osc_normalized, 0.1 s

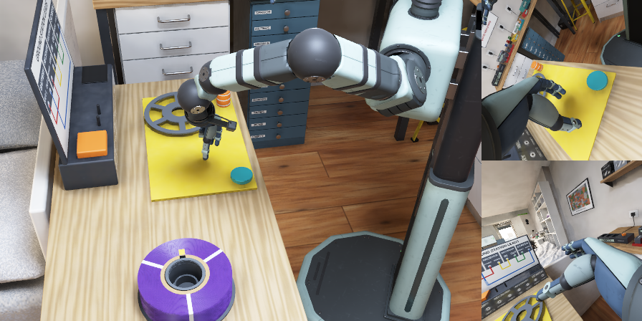R 492 -184 289, 52 81 -27, 86 -47 21, 81, tips 13 -10 103, 18 89 104, 3 90 105, -11 90 102. L 458 315 121, 2 16 -99, -6 99 16, 55, tips 13 -6 105, 20 -73 105, 5 -73 105, -8 -34 56. Base. Camera 75 1264 974, 23 -72 -66, -95 -32 1

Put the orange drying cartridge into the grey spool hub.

[0.000, 0.000, 0.000, 0.000, 0.000, 0.000, -1.00, 0.000, 0.000, 0.000, 0.000, 0.000, 0.000, 0.000, 0.000, 0.000, 0.000, 0.000, 0.000, 0.037, -0.137, -0.005, -0.015, 0.003, 0.012, -0.35, 0.000, 0.000, 0.000, 0.000, 0.000, 0.000, 0.000, 0.000, 0.000, 0.000, 0.000, 0.000, 0.000, 0.000, 0.000]
